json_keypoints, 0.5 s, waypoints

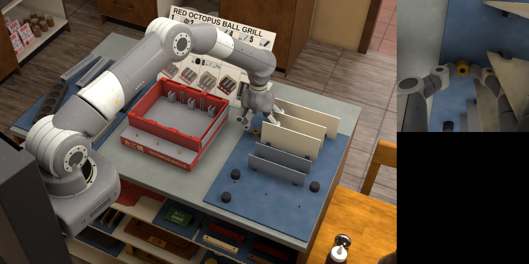R 736 -129 874, -4 -7 -100, 42 -91 4, 17, tips 0 -22 175, 30 115 164, 0 18 177, -30 115 166. Base. Camera -349 -769 2146, 53 45 -72, 63 -77 -1
{"arm": {"points": [741.2, -120.6, 993.5, 728.1, -112.3, 873.1, 743.6, -145.5, 874.7], "thumb": [0.0, -21.5, 175.1], "index": [30.3, 115.3, 164.4], "middle": [0.0, 18.5, 177.4], "ring": [-30.3, 114.7, 165.5]}, "base": [0.0, 0.0, 0.000]}

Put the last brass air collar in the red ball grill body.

{"arm": {"points": [741.4, -120.6, 1025.9, 731.4, -119.0, 905.8, 740.7, -138.9, 906.8], "thumb": [0.0, -10.8, 170.8], "index": [30.3, 99.8, 174.4], "middle": [0.0, 0.9, 170.2], "ring": [-30.3, 108.2, 170.5]}}
